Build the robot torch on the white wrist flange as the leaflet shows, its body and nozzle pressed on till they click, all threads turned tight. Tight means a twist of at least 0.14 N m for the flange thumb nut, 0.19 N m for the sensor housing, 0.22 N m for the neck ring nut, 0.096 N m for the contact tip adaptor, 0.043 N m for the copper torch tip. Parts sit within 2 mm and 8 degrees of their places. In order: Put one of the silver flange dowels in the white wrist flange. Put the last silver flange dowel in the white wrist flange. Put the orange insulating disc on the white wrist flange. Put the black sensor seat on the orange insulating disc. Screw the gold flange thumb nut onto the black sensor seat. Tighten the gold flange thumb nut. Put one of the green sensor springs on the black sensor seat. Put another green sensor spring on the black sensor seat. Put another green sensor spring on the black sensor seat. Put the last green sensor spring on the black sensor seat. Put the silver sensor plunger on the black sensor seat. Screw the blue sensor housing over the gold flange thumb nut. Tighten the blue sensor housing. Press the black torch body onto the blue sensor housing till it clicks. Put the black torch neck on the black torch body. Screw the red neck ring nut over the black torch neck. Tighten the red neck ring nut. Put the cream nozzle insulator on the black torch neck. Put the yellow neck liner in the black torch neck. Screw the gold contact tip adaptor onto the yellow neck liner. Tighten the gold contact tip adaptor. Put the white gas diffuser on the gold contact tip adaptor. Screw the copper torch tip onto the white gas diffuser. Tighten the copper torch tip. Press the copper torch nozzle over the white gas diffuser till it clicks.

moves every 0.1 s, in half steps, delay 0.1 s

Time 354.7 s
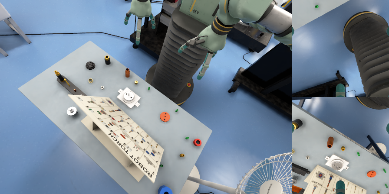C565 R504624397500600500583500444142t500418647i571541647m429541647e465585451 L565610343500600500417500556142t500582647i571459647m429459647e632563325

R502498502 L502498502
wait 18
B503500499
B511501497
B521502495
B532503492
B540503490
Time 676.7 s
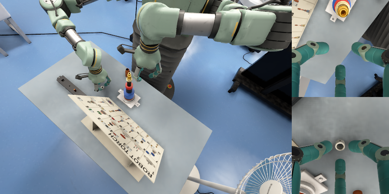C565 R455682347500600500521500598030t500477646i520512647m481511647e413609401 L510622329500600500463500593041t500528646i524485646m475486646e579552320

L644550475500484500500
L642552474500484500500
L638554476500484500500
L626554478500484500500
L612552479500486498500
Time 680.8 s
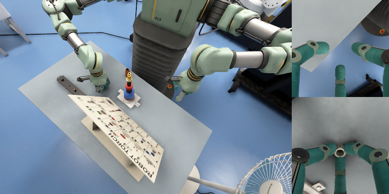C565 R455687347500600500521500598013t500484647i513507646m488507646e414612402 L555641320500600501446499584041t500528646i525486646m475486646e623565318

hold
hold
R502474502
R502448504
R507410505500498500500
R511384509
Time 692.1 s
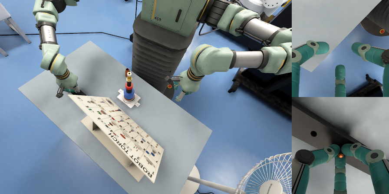C565 R421681337500600500418500557003t500491646i509505646m493504646e411600404 L555641320500600501446499584041t500528646i525486646m475486646e623565318

hold
hold
R506474501500494500500
R512450500500486500500
R536422499500464500500
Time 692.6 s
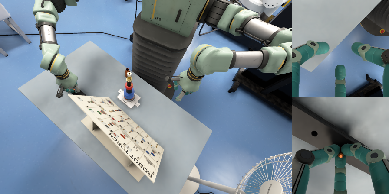C565 R421680337500600500417500556003t500491646i509505646m493504646e411600404 L554641320500600501446500584041t500528646i525486646m475486646e623565318

R560404498500440500500
R586394497500422500500
R602392497500412500500
R611394498500408500500
R617396497500406500500
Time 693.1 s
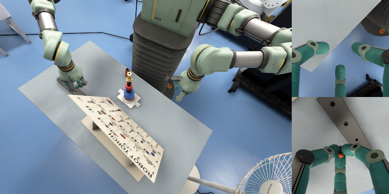C565 R434662336500600500402500517003t500491646i509505646m493504646e412590402 L555641320500600501446500584041t500528646i525486646m475486646e623565318

R619398497500406500500m513492492
R621398496500406500500
R621400496500406500500
R621400496500406500500
R623402496500406500500
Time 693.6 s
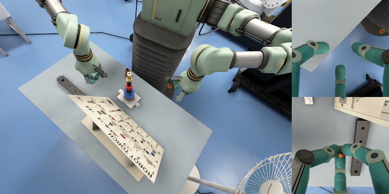C565 R456643334500600499410500456003t500491646i509505646m493504647e418576395 L555641320500600501446499584041t500528646i525486646m475486646e623565318

R625404496502406500500
R625408498502406500500
R623412498502408500500
R617422497500414500500
R607434498500424500500
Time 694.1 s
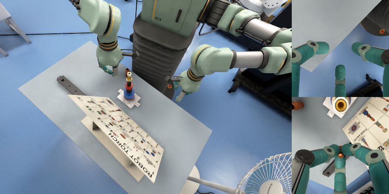C565 R478627333500600500447500415003t500491646i509505646m493504647e430562385 L555641320500600501446499584041t500528646i525486646m475486646e623565318

R587460499500438500500
R566484499500452498500
R540498501500470498500
R520502501
hold
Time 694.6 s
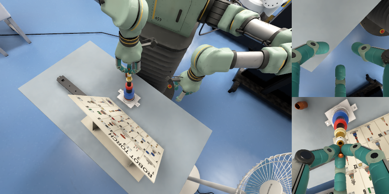C565 R495620332500600500487500401003t500491646i509505646m493504647e441556379 L555641319500600501446499584041t500528646i525486646m475486646e623565318

hold
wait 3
R499498504
R497500504
hold
hold
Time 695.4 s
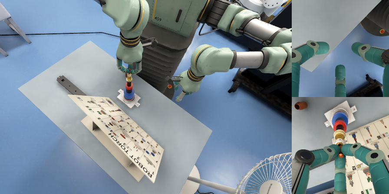C565 R495620332500600500488500401003t500491646i509505646m493504647e441557378 L555641319500600501446499584041t500528646i525486646m475486646e623565318

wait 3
R499498504
R499500506
R499504506
R499506504
R499508504
R501508504
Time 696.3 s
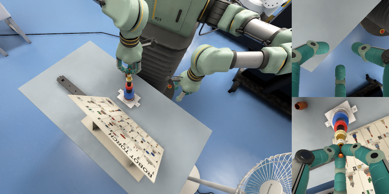C565 R495621333500600500488500401003t500491646i509505646m493504647e441557378 L555641320500600501446499584041t500528646i525486646m475486646e623565318

R501506504
R501504504
hold
hold
R498502502
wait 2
R501502504500546500500t500513493i484492490m515490490
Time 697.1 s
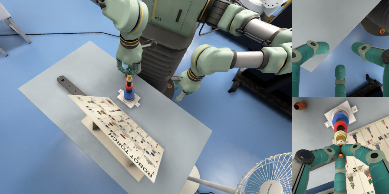C565 R495622333500600500488500401003t500491646i509505646m492504647e441558378 L555641320500600501446499584041t500528646i525486646m475486646e623565318

R501502504500594500500t500513492i483491489m516490489
R501502504500636500500
R501502504500654500500
R502500504500660500500
R502500504500662500500
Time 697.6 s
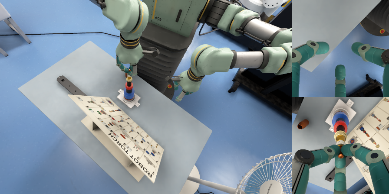C565 R495622333500600500446500416002t500491646i509505646m492504647e440559378 L555641320500600501446499584041t500528646i525486646m475486646e623565318

R502500504500662500500e498524488
R502502502500664500500
R502502502500664500500
R502500502500664500500
R500502502500662500500
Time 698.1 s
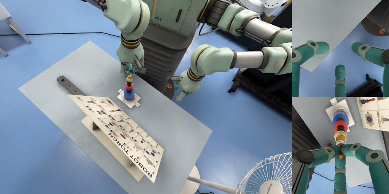C565 R495622333500600500401500517002t500491646i509505646m493504646e440562376 L555641320500600501446499584041t500528646i525486646m475486646e623565318

R500502500500662500500
R500502500500662500500
R500502500500662500500
R500502500500664500500
R498502500500664500500
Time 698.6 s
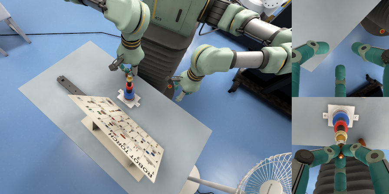C565 R496622332500600500467500594002t500491646i509505646m493504646e440566375 L555641320500600501446499584041t500528646i525486646m475486646e623565318

R498502500500664500500e497536490
R496502501500662500500
R496502501500662500500
R496502502500662500500
R496502502500664500500
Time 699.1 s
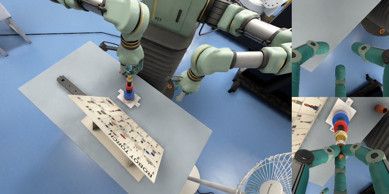C565 R495622332500600500559500581002t500491646i509505646m493504646e439571373 L555641320500600501446499584041t500528646i525486646m475486646e623566318

R496502502500664500500
R496502502500664500500
R499502504500662500500e500544488
R499502504500662500500
R499502504500654500500
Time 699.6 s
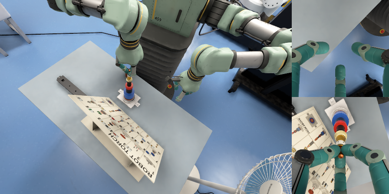C565 R495623332500600500597500477002t500491646i509505646m493504646e439577372 L555641320500600501446499584041t500528646i525486646m475486646e623566318

R499502504500616500500 L500498502
R499500504500570500500
hold
hold
hold
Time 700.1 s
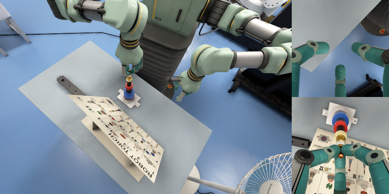C565 R495623332500600500559500419002t500491646i509505646m493504646e439582371 L555641319500600501446499584041t500528646i525486646m475486646e623565318

hold
R501500504500496500500t500510495i487493492m513492492
R502498504500486500500t500503499i496497498m504497498
R502496504500448500500t500499500i501500500m499500500
R502498502500406500500t500498500i502501500m498501500
